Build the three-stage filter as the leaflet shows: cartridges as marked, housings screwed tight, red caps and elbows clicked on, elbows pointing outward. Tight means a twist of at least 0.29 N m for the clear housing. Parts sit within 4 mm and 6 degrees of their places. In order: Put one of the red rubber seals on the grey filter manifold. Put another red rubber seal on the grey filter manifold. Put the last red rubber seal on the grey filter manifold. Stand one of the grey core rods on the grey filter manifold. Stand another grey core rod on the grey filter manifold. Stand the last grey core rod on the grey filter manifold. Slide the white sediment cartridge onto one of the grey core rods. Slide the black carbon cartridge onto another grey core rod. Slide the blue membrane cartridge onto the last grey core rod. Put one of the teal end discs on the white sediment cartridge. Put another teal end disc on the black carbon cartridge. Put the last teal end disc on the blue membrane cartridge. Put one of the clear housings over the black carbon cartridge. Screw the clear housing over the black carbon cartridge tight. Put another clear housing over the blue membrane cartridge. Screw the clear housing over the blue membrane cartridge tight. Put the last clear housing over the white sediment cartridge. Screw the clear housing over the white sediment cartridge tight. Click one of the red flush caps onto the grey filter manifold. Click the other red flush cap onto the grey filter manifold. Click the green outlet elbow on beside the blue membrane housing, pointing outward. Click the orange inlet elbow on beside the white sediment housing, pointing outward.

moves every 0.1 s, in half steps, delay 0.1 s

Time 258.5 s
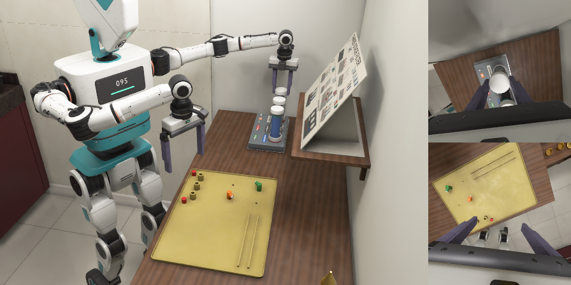C532 R473685516500600500429500429128e403639499 L574701684500600500591500458057e500645689

L502502501500604500500
L502502501500604500500
L502502501498606499500
L502502501498606499500
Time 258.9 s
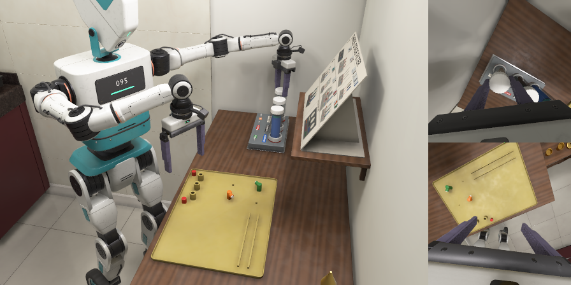C532 R473685516500600500429500429128e403639499 L574701684500600500533500406057e500645689

L502502501498604499500
L502502501498604499500
L502502501498604499500
L503502499500604500500
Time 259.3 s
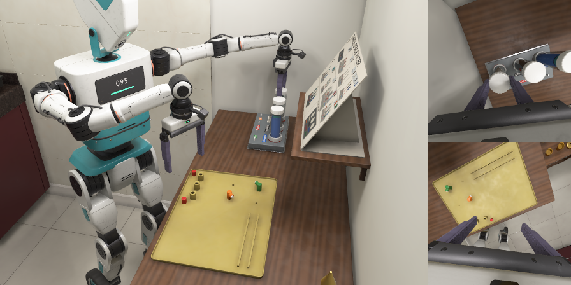C532 R473685516500600500429500429128e403639499 L574702684500600500455500411057e500646689

L503502499500604500500
L503502499499604502500
L503502499499604502500
L503502499499604502500
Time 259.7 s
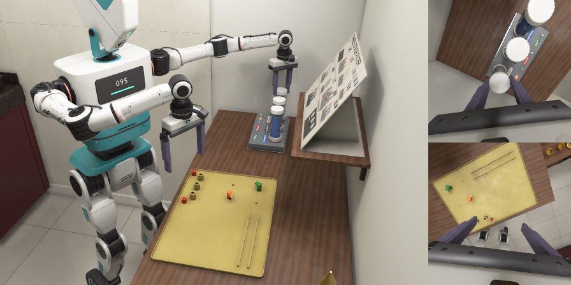C532 R473685516500600500429500429128e403639499 L574702684500600501405500470057e500646689

L500502500499604502500
L500502500499604502500
L500502500499604502500
L500502500500604500500
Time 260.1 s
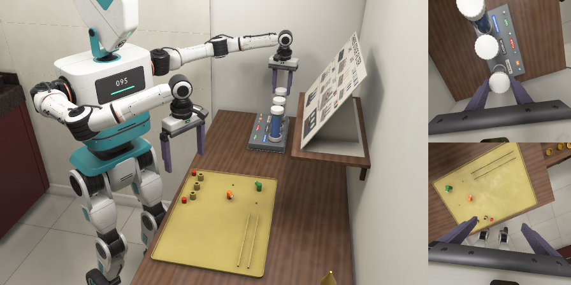C532 R473685516500600500429500429128e403639499 L574702684500600500412500547057e500646689

L500502500500598500500
L500502500500560500500
L500502500500520500500
Le500486500
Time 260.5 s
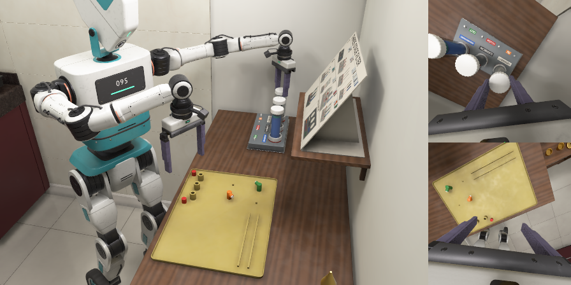C532 R473685516500600500429500429128e403639499 L574702684500600500459500591057e500646689

hold
L500502500500500500515
L500502500500496500513
L500502500500484500500
L500502500500448500500
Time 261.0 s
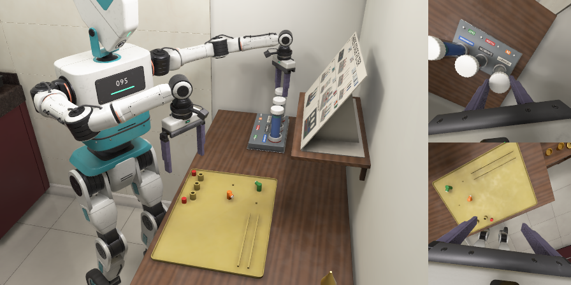C532 R473685516500600500429500429128e403639499 L574702684500600500458500591057e500646689

L500502500500414500500
L500500500500400500500
L500498500500398500500
L500500500500398500500
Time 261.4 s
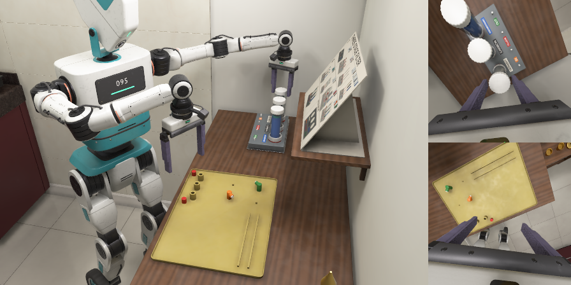C532 R473685516500600500429500429128e403639499 L574702684500600500412500547070e500646689

L500500500500398500500
L500500500500398500500
L500500500500398500500
L500500500499398502500
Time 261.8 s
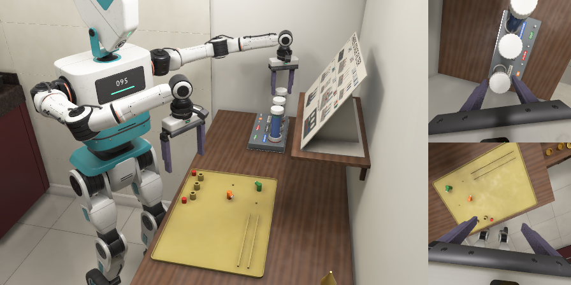C532 R473685516500600500429500429128e403639499 L574702684500600500408500462070e500647689

L500500500499398502500
L500500500500398500500
L500500500500398500500
L500500500500398500500
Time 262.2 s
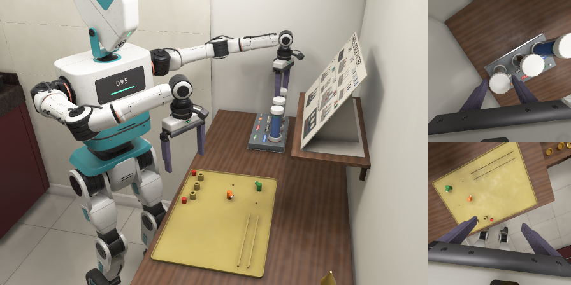C532 R473685516500600500429500429128e403639499 L574702684500600500453500412070e500647688

L498500499500400500500
L500500500500400500500
L500500500500398500500
L500500500500398500500
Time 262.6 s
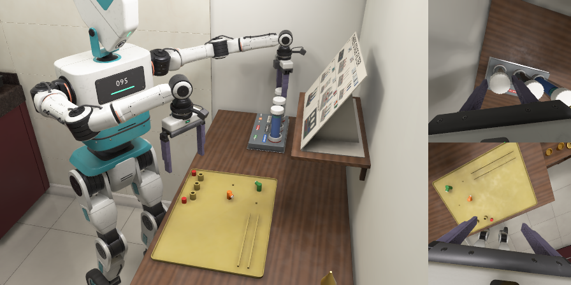C532 R473685516500600500429500429128e403639499 L574702684500600500529500404070e500647689

L500500500500398500500
L500500500500398500500
L500500500500398500500e502496501
L500500500500398500500
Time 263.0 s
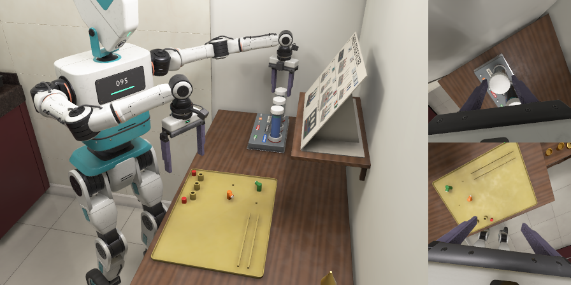C532 R473685516500600500429500429128e403639499 L574702684500600500588500453070e500647689

L500500500498398499500
L500502500500398500500
L500500500500398500500
L501500498500400500500
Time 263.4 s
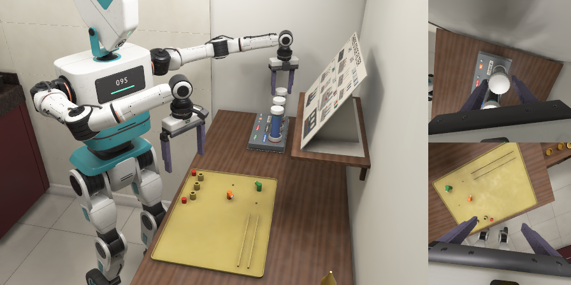C532 R473685516500600500429500429128e403638499 L574702684500600500596500529070e500647688

L500500500500406500482
L500500500500436500500
hold
L500500500500534500500
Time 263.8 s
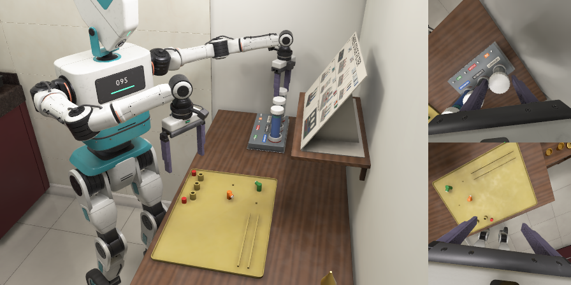C532 R473685516500600500429500429128e403638499 L574702684500600500565500576070e500647688

L500500500500582500500
L501500503500602500500
L501500503500604500500
L501500503500604500493
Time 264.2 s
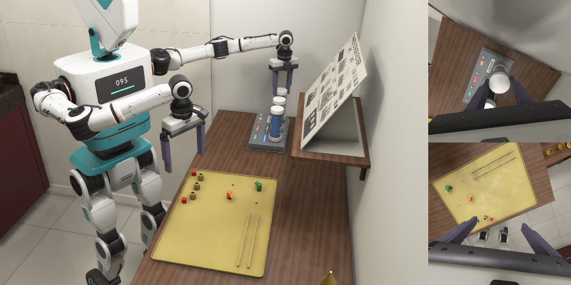C532 R473685516500600500429500429128e403638499 L574702684500600500597500526057e500647688

L501500503498604499504
L502500501498604499500
L502500501500604500500
Re499500502 L502500501501604498500e498492504
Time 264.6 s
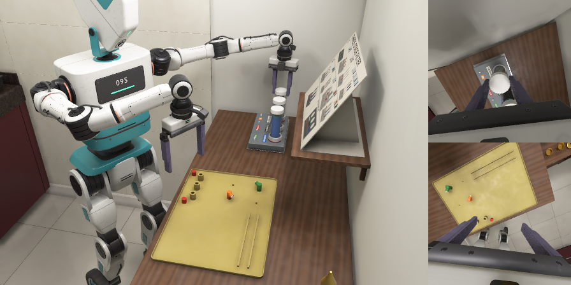C532 R473685516500600500429500429128e403638499 L574702684499600500580500441057e500647688

L501500503501604498500
L502500501500604500500
L502500501500604500500
L502500501498604499500
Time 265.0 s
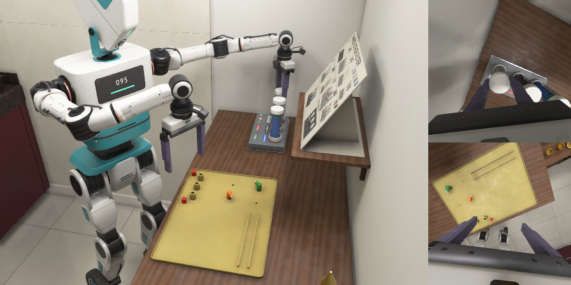C532 R473685516500600500429500429128e403638499 L574702684499600500513500401057e500647688

L502500501498604499500
L502500501498604499500
L502500501498604499500
L502500501498604499500
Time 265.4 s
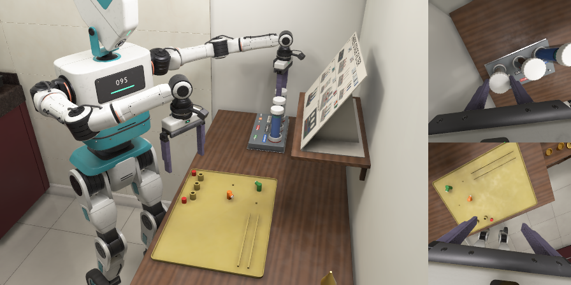C532 R473685516500600500429500429128e403638499 L574702684500600501447500415057e500647688

L503500499498604499500
L503500499498604499500
L502500501498604499500
L500500500499604502500
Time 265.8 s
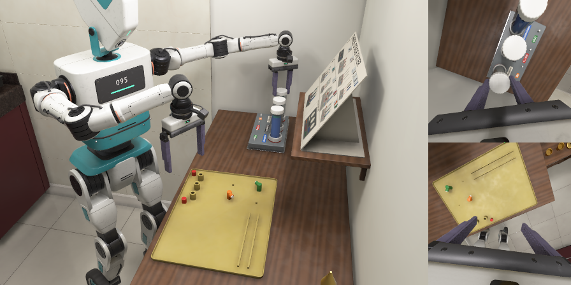C532 R473685516500600500429500429128e403638499 L574702684500600500402500479057e500647689

L500502500500604500500
L500502500500606500500
L500502500500606500500
L500502500500604500500
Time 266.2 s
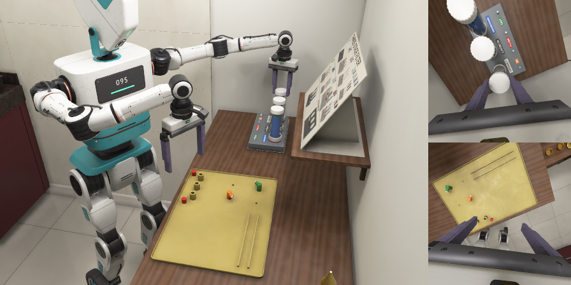C532 R473685516500600500429500429128e403638499 L574702684500600500417500556057e500647689

L500502500500596500500
L500502500500560500500
hold
hold
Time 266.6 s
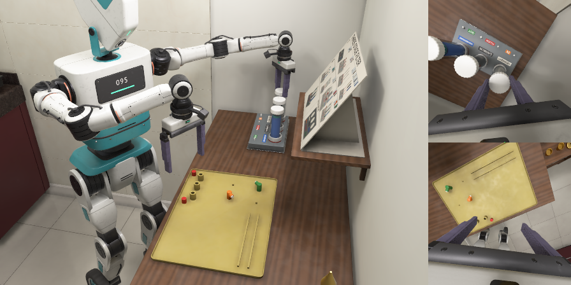C532 R473685516500600500429500429128e403638499 L574702684500600500460500592057e500647689

hold
L500500500500496500514
L500500500500484500513
L500500500500450500500
L500500500500416500500
